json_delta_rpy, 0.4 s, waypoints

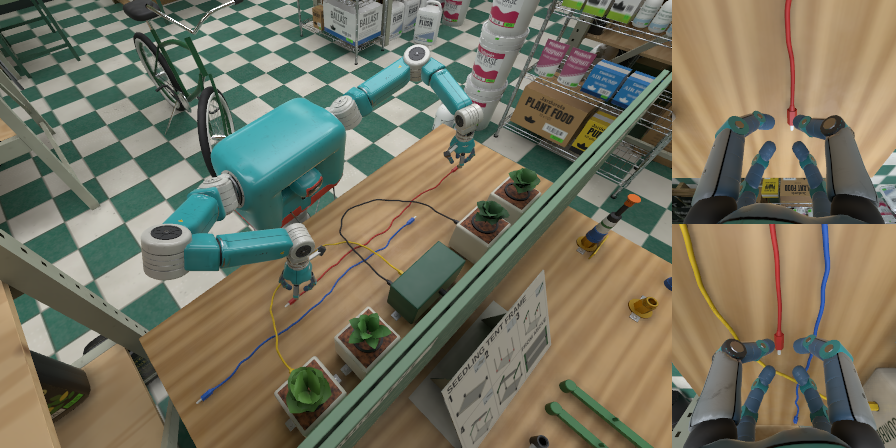R 367 -267 896, -1 -16 -99, 67 -73 12, 33, tips 0 -23 123, 23 0 123, 0 23 123, -23 0 123. L 425 517 896, 3 15 -99, -77 -62 -12, 32, tips 0 23 123, 23 0 123, 0 -23 123, -23 0 123. Base. Camera 770 -479 1791, -43 41 -80, 72 69 -3

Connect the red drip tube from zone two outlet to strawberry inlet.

{"right": {"position": {"x": -8.6, "y": -12.1, "z": -12.1}, "rotation": {"roll": -0.2, "pitch": 0.0, "yaw": -1.4}, "thumb": {"thumb_x": 0.0, "thumb_y": -0.4, "thumb_z": -0.2}, "index": {"index_x": 0.3, "index_y": 0.0, "index_z": -0.1}, "middle": {"middle_x": 0.0, "middle_y": 0.5, "middle_z": 0.2}, "ring": {"ring_x": 0.1, "ring_y": 0.0, "ring_z": 0.0}}, "left": {"position": {"x": -7.1, "y": 13.8, "z": -12.1}, "rotation": {"roll": 0.1, "pitch": 0.5, "yaw": 1.3}, "thumb": {"thumb_x": 0.0, "thumb_y": 0.0, "thumb_z": 0.3}, "index": {"index_x": 0.3, "index_y": 0.0, "index_z": 0.1}, "middle": {"middle_x": 0.0, "middle_y": -0.5, "middle_z": 0.2}, "ring": {"ring_x": -0.4, "ring_y": 0.0, "ring_z": 0.6}}, "base": {"forward": -0.1, "left": 0.0, "turn_left": 0.0}}
